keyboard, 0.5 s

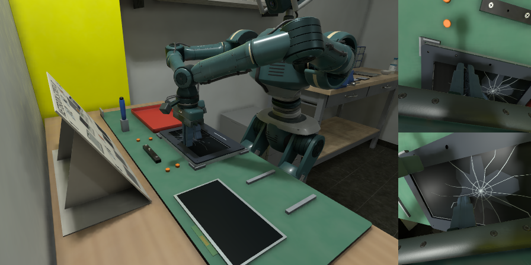R 2 354 756, 23 90 -36, -49 43 76, 0. L -30 333 664, 1 100 0, -54 0 84, 6. Base. Camera 392, 1 41 91, 100 -2 0

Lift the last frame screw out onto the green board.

R> d1 L> a92 f2 s15 x6
